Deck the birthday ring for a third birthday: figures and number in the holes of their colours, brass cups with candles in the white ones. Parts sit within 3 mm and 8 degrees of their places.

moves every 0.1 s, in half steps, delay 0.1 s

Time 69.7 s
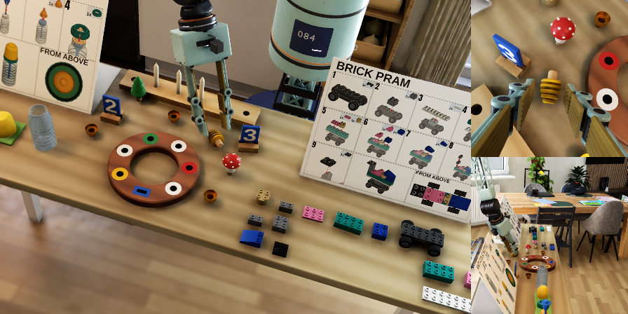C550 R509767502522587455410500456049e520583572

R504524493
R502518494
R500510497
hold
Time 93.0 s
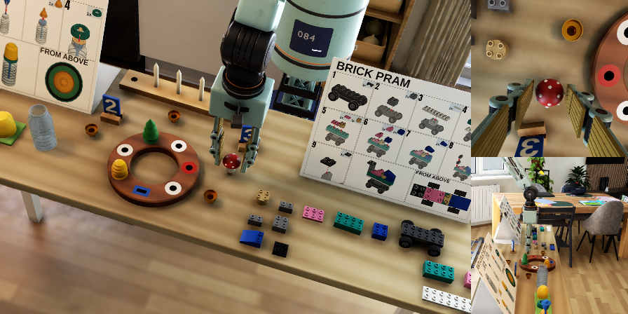C550 R520766473500600500404500528052e549591544

hold
R500500500500500500485
hold
hold
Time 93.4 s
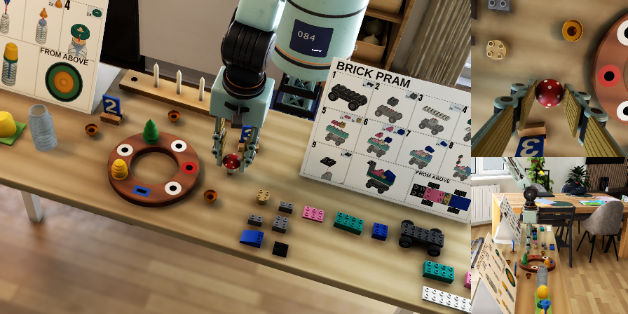C550 R521766473500600500404500528042e549591544

hold
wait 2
R492478500
R477456499
R445446496
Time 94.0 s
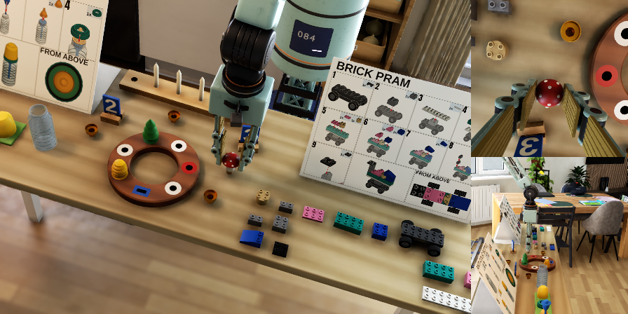C550 R519763473500600500404500528042e549590545

R415460494
R400482492
R407498493
R433516494
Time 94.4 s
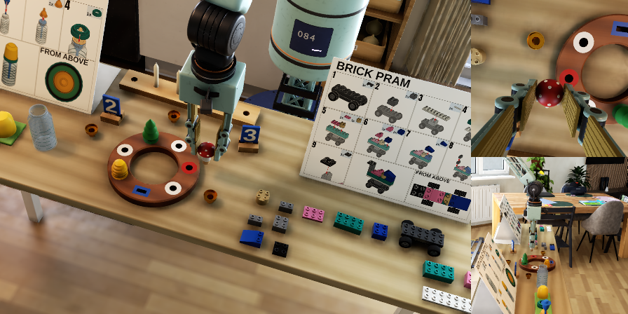C550 R502755472501600501404501528042e542590549

R463520497
R487516499
R497508500
hold
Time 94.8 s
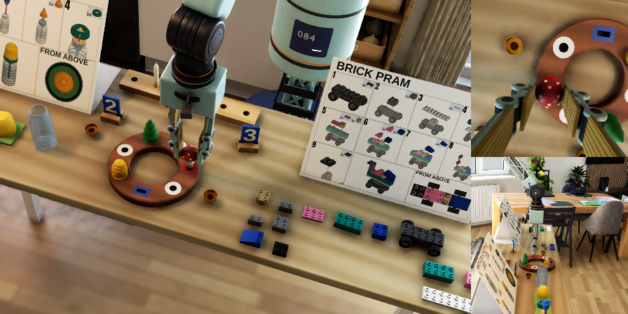C550 R495759471500600500404500528042e536594547

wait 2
R500500500
hold
R499504499
R499508499
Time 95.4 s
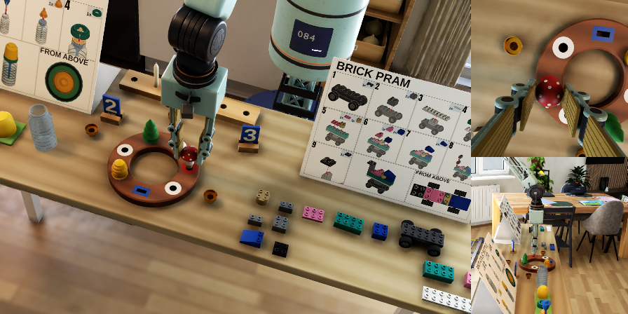C550 R495759471500600500404500528042e536594547

R500510500
R501510501
R500510500
R500510500
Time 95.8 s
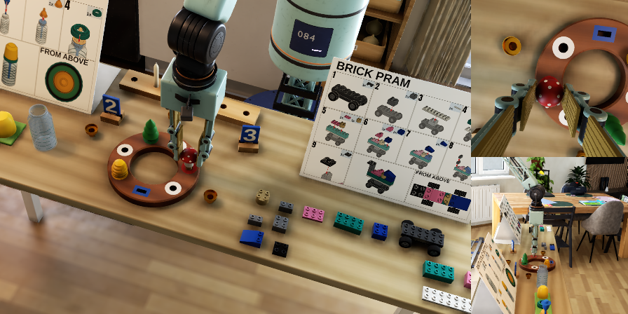C550 R495760471500600500404500528042e536595546

R500510500
R500510500
R500510500
R500508500
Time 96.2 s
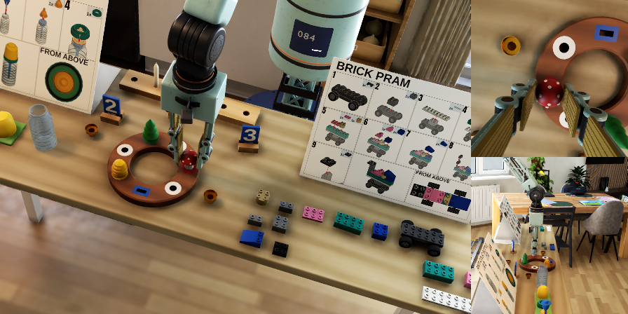C550 R495762471500600500404500528042e536596545

R500504500
hold
hold
R500500500500500500511
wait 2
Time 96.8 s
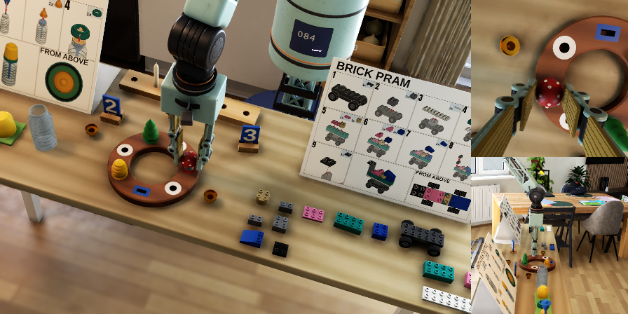C550 R495764471500600500404500528042e535596545

hold
R500498500
R501478501
R509456505
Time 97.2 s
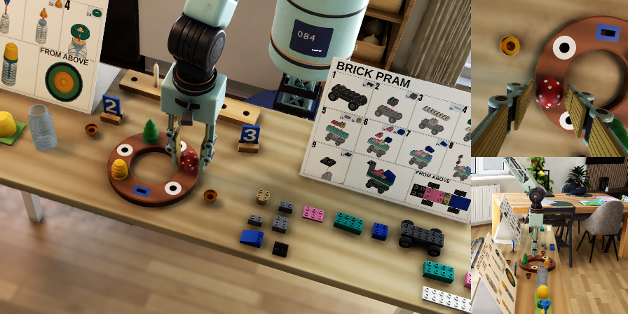C550 R495763471500600500404500528053e535596545

R534440522500494500500
R560442540500488500507
R578452556500484500500
R586466560501482499500
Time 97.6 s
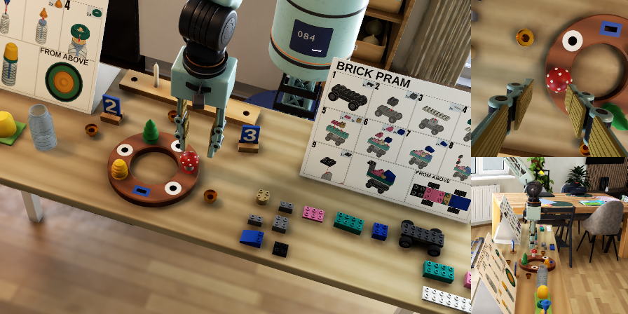C550 R502753476500600500403500524053e542587552

R590478561503480497500
R589488563504478498500
R583500560504480498500
R571512550503484497500
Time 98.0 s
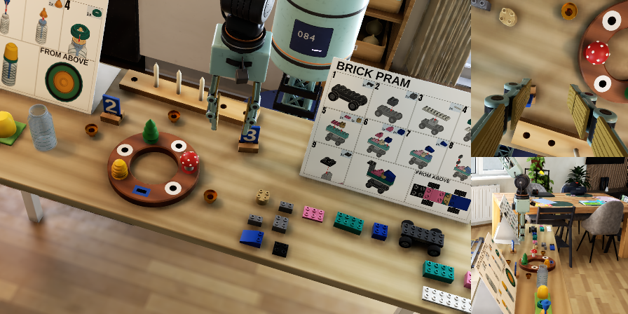C550 R522747490499600499400499507060e556573563

R549522533
R525524517
R510518506
R501508501503498497500
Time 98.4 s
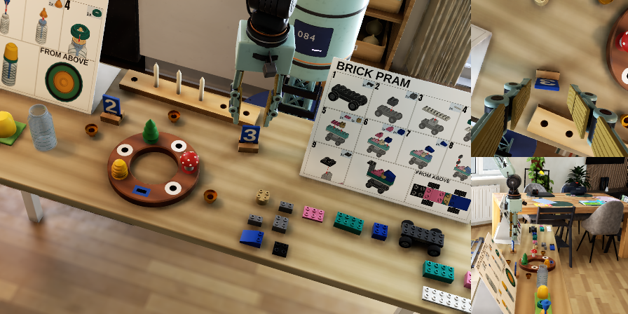C550 R531751496499600499400499502060e558572564

hold
hold
R501518499
R504538498500498500500
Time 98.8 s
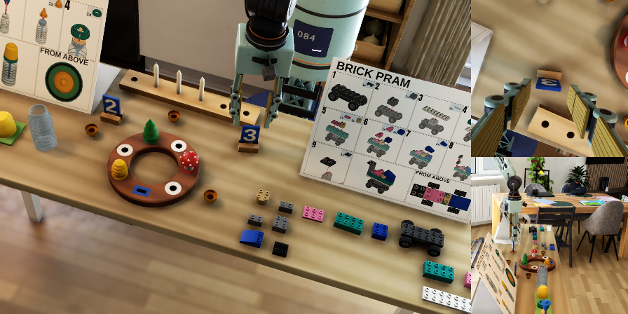C550 R531752496500600500400500501060e558573562

R503546497
R501536501500498500492
R500520500
R500510500
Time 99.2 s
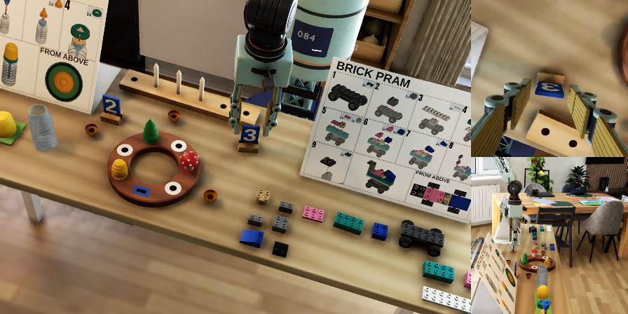C550 R532760496500600500400500500060e556578557

hold
R500500500500500500486
R500500500
hold
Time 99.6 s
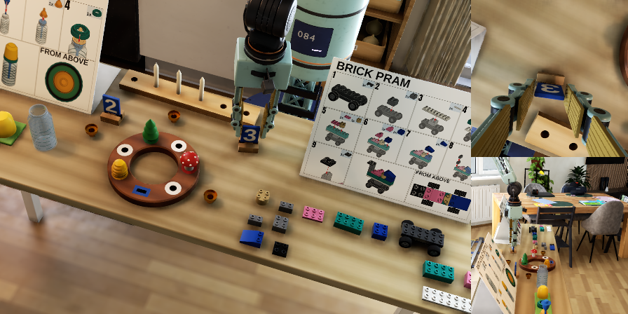C550 R532761496500600500400500500044e556578557

hold
hold
hold
R500476500
R496450496
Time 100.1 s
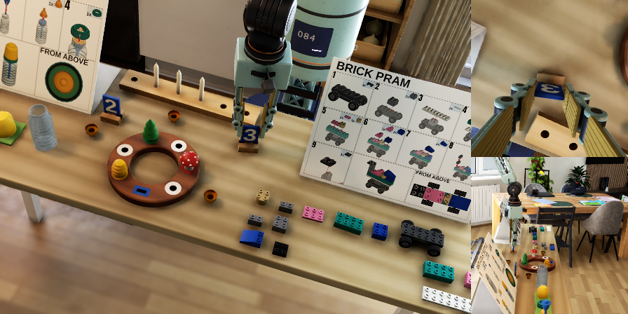C550 R532761496500600500400500500043e556578557

R472434480500504500500
R441438458500506500500
R419452444501508499500
R408462437500510500500
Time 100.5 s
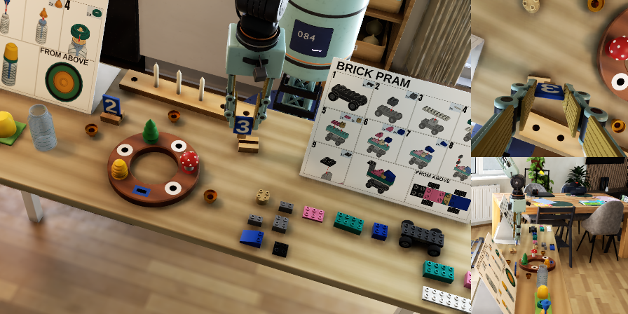C550 R524748490500600500400500503043e556574562

R405474432499512501500
R405480432499512504500
R403486432499512504500
R403492432497512503500
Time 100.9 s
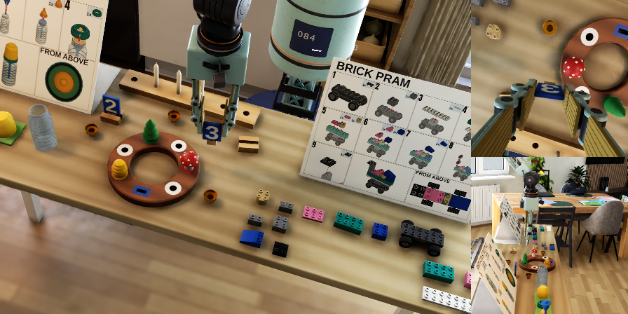C550 R505742477501600501401501511043e546581557

R403500432497512503500
R404506433496514504500
R404516431496514504500
R407530436496512504500
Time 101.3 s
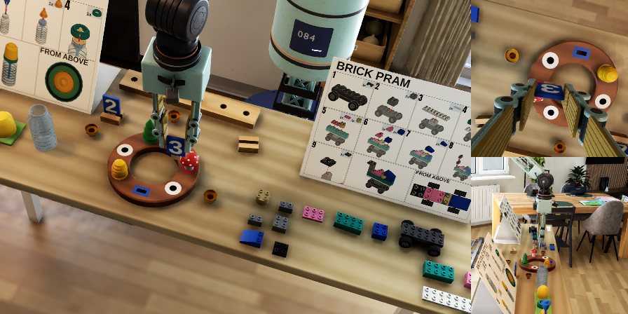C550 R485741463501600502402501520043e535592549

R420548445497508503500
R439560457
R464556474496502504500
R484544488
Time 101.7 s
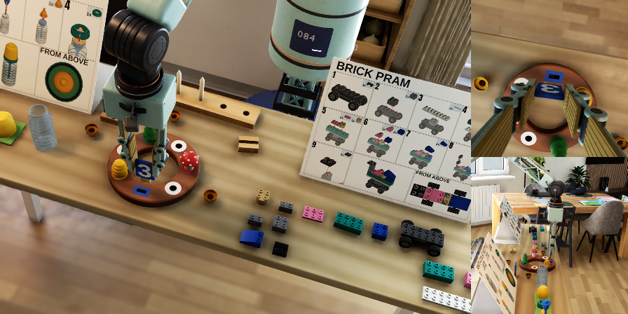C550 R470751452502600502403501525043e524609540

R496522499
R499510501
hold
hold
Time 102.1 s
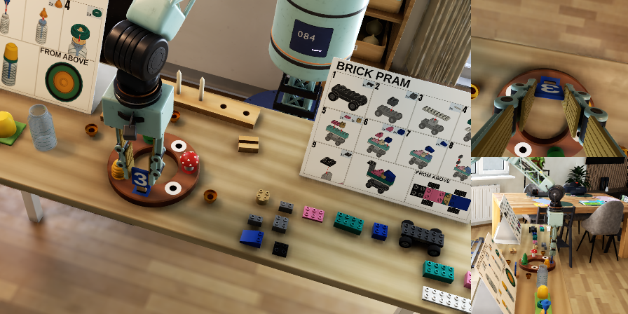C550 R469755452500600500403500525043e523611538

hold
hold
R499502501
R499506501
R499508501
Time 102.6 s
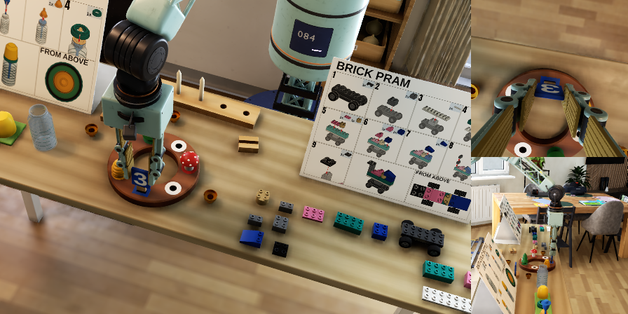C550 R469755452500600500403500525043e523611538

R500510500
R500510500
R500510500
R500510500
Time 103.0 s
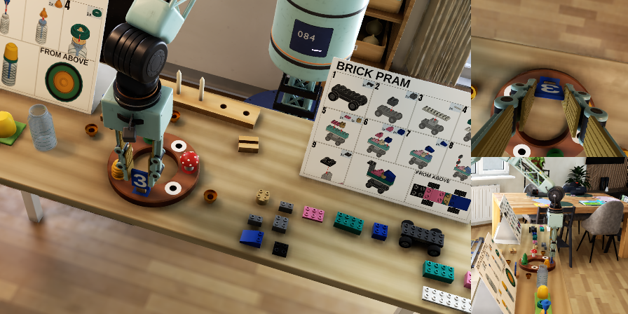C550 R469757452500600500403500526043e522612538

R500510500
R500510500
R500510500
R500508500
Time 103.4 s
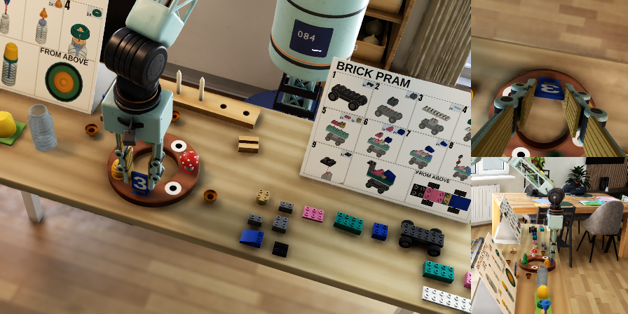C550 R469760452500600501403500525043e522613537

hold
hold
R500502500500500500510
hold
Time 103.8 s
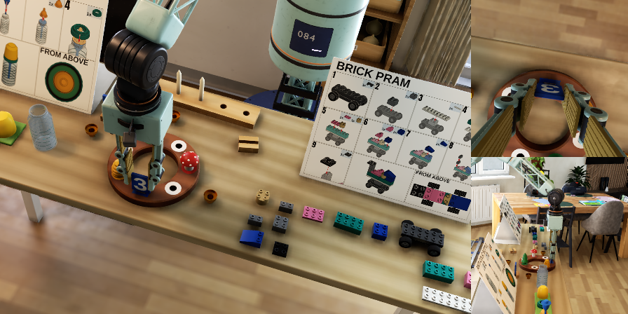C550 R469761452500600500403500526043e522614537

hold
hold
R500496500
R500474500
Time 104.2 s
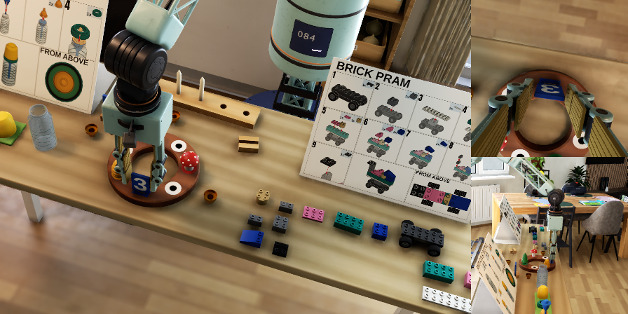C550 R469761452500600500403500525053e522614537

R504450498
R525434499
R551442500500502500495
R581476500
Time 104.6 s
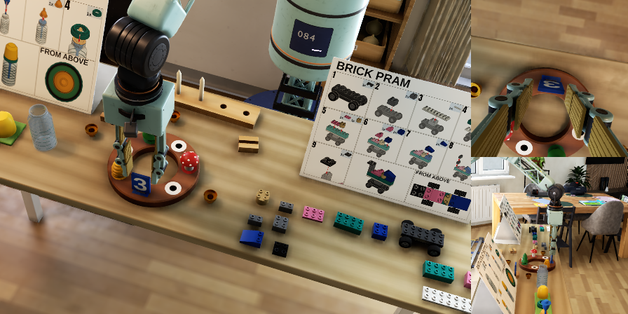C550 R470752452500600500403500526053e524609539

R599514500
R609544498501502499500
R605548500
R594548500
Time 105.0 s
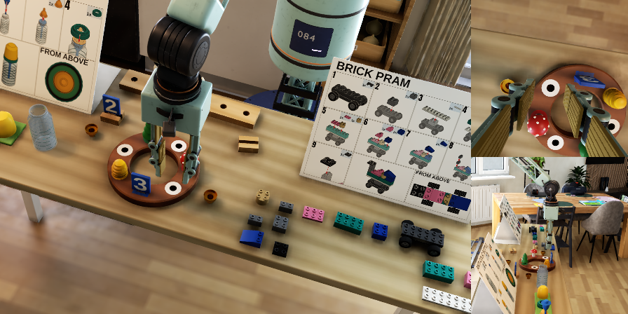C550 R493754452499600500404499527048e538602538

R581550500
R557542500
R533532500
R513516501
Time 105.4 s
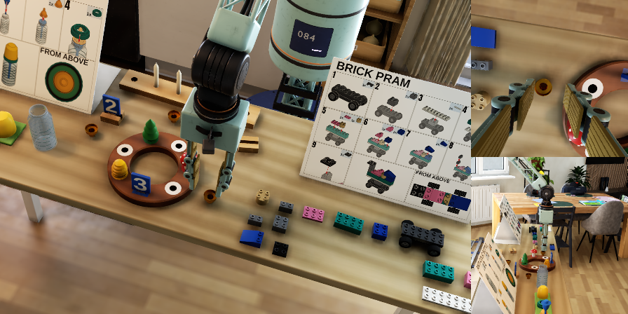C550 R507763452499600500404499527048e543603535

R504506501
R500500500
hold
hold
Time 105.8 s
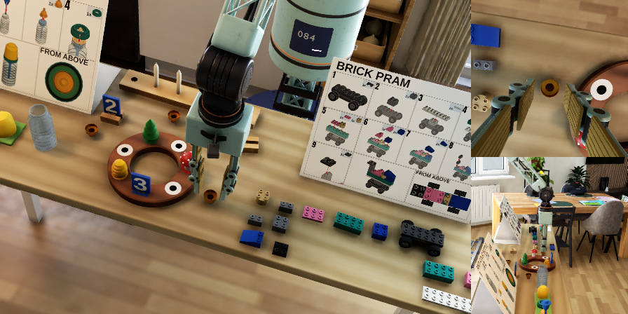C550 R509765452500600500404500527048e544603534

hold
R500516500
R500532500500502500492
R500530500
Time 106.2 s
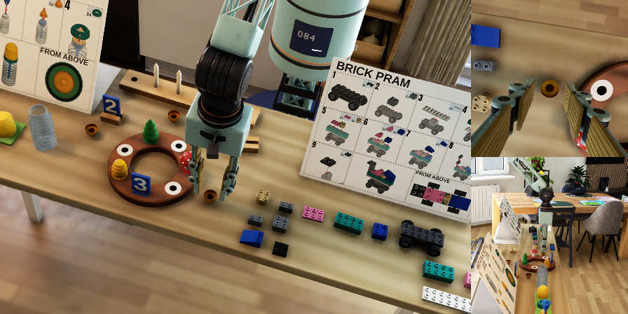C550 R509766452500600500404500527048e543604534

R500512500500500500500
hold
hold
hold
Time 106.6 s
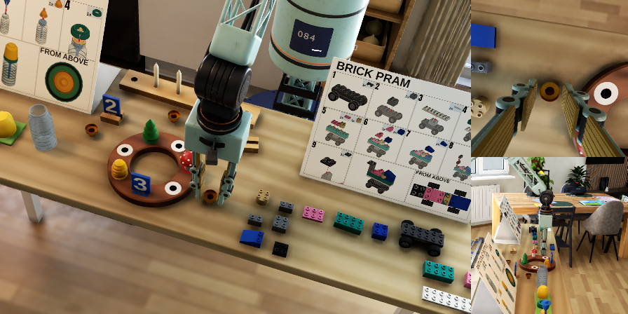C550 R509770451500600500404500528040e543606532

R500498500500500500486
hold
R500500500
hold
hold
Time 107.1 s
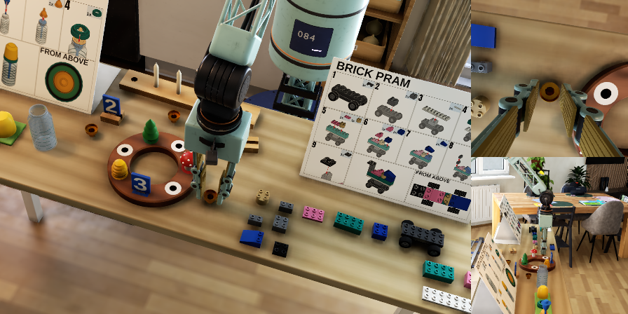C550 R509770451500600500404500528031e543606532

hold
R500502500500500500495
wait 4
R497476500
R492452500
R461440508
